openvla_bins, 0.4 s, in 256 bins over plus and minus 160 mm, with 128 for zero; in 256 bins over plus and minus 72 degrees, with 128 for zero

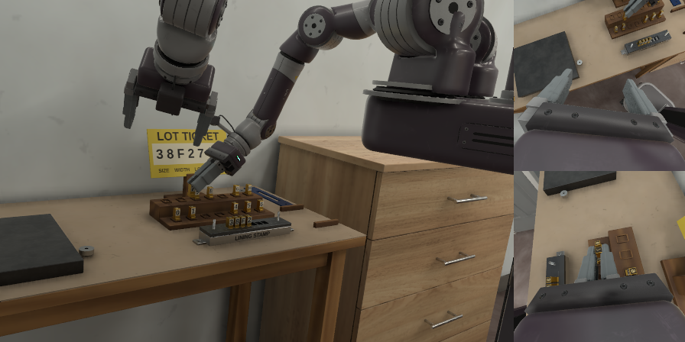R -144 30 1097, -69 67 -29, -56 -23 79, 12. L -139 -68 698, -30 56 77, 95 24 19, 94. Base. Camera 1147, 10 -97 -21

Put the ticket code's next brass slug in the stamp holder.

196 140 116 128 128 128 0 128 128 128 128 128 128 255 128 128 128
